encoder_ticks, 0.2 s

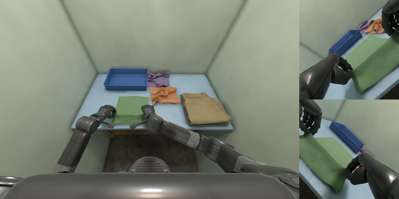R joints 27 17 -67 109 -10 -73 58, 403 33 67, 24 7 -97, 93 26 25, 0, tips 16 45 121, 19 61 126, 4 59 126, -13 52 122, -27 53 110. L joints -11 26 -4 121 19 -54 8, 402 245 67, 24 -5 -97, -95 17 -25, 0, tips 18 -46 122, 21 -59 126, 4 -56 126, -13 -49 122, -27 -52 110. Torso joints 380. Base. Head 0 52. Camera 66 1 666, 62 0 -79, 0 -100 0
2350,2246,1289,3293,1929,1216,2706,0,16,45,121,19,61,126,4,59,126,-13,52,122,-27,53,110,1919,2339,2002,3428,2260,1428,2141,0,18,-46,122,21,-59,126,4,-56,126,-13,-49,122,-27,-52,110,380,0,0,2048,2048,2639

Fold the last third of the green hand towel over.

2365,2231,1301,3233,1984,1233,2686,0,19,68,109,20,40,118,5,48,121,-13,51,122,-27,53,110,1970,2335,1974,3370,2264,1390,2138,0,19,-70,109,20,-38,118,5,-46,121,-13,-49,122,-27,-52,110,380,0,0,2048,2048,2638
